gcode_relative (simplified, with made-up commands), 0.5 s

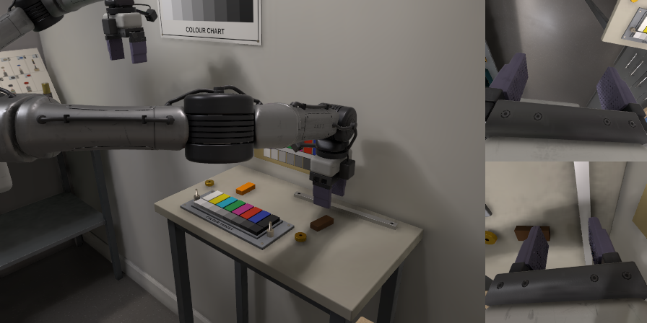R 599 -531 48, 3 1 -100, 100 6 3, 55. L 449 -12 331, 0 0 -100, 0 -100 0, 94. Base. Camera -92 -922 464, 67 63 -39, 68 -73 -3

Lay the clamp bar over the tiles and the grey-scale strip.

T1 G91 G1 X8.5 Y-5.1 Z-14.7 A-0.1 B0.3 C0.4 S55.3
